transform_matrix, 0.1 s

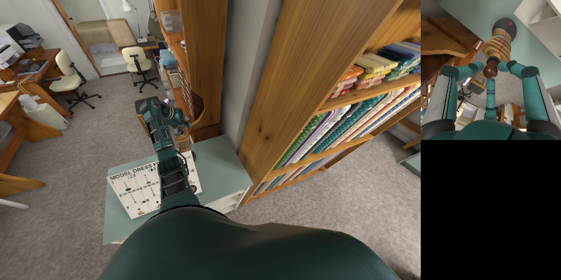R 654 -92 1104, 23 -12 -97, -4 99 -13, 32, tips 0 -24 152, 21 12 152, -21 12 152. Base. Head -24 52. Camera 98 -30 1682, 56 -25 -79, -41 -91 0
matrix: -0.973 -0.035 0.228 0.654 -0.063 0.991 -0.116 -0.092 -0.222 -0.128 -0.967 1.104; gripper: 0.032; thumb: 0.000 -0.024 0.152; index: 0.021 0.012 0.152; middle: -0.021 0.012 0.152
base: 0.000 0.000 0.000
head: -0.421 0.910

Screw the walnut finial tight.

matrix: -0.855 -0.451 0.256 0.654 -0.469 0.883 -0.009 -0.094 -0.222 -0.127 -0.967 1.104; gripper: 0.034; thumb: 0.000 -0.025 0.152; index: 0.022 0.013 0.153; middle: -0.022 0.013 0.153
